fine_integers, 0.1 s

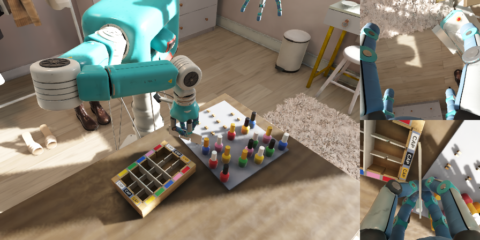R 344 -384 125, 1 0 -100, 77 63 1, 1, tips 0 -7 122, 7 0 122, 0 7 122, -7 0 122. L 476 194 302, 0 0 -100, 0 -100 0, 126, tips 0 73 123, 73 0 123, 0 -73 123, -73 0 123. Base. Camera 518 -907 692, -25 69 -68, 94 33 -1
34423,-38409,12529,13412,28346,75,60,0,-676,12179,730,0,12194,0,724,12243,-720,0,12243,47601,19358,30182,-31416,-2,44,12610,0,7272,12312,7279,0,12308,0,-7278,12309,-7280,0,12308,0,0,0

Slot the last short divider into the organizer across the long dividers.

31791,-43159,11105,16535,26646,59,0,0,1425,10578,-2252,0,9613,0,-2363,9555,2366,0,9555,47586,19358,30183,-31410,1,18,12610,0,7273,12311,7279,0,12308,0,-7278,12309,-7280,0,12308,-3,-3,5
